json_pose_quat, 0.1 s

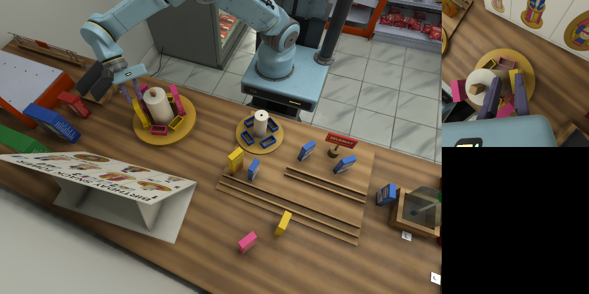R 551 -325 1010, 43 46 -77, 73 -68 0, 24. Base. Camera 888 171 1604, -42 -25 -87, -40 91 -7
{"arm": {"position": [0.551, -0.325, 1.010], "rotation": [0.132, -0.864, -0.375, -0.308], "gripper": 0.024}, "base": [0.000, 0.000, 0.000]}

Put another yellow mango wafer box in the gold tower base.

{"arm": {"position": [0.571, -0.283, 1.012], "rotation": [0.133, -0.868, -0.353, -0.324], "gripper": 0.036}}
